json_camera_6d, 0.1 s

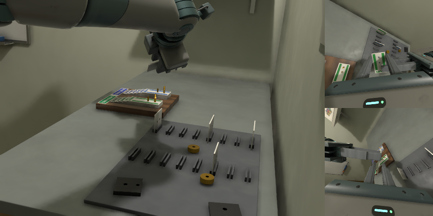R -8 -112 883, -12 23 97, 36 92 -17, 22. L 23 -130 908, 36 92 -16, 13 -22 -97, 50. Base. Camera 338, 6 -95 -30
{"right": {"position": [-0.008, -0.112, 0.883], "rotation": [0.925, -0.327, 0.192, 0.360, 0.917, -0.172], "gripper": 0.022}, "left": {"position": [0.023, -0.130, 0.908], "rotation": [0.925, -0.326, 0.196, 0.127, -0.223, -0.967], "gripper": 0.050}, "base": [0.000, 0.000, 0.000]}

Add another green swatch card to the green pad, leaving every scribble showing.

{"right": {"position": [-0.007, -0.115, 0.873], "rotation": [0.925, -0.328, 0.193, 0.361, 0.916, -0.172], "gripper": 0.022}, "left": {"position": [0.021, -0.128, 0.915], "rotation": [0.937, -0.306, 0.169, 0.112, -0.195, -0.974], "gripper": 0.044}, "base": [0.000, 0.000, 0.000]}
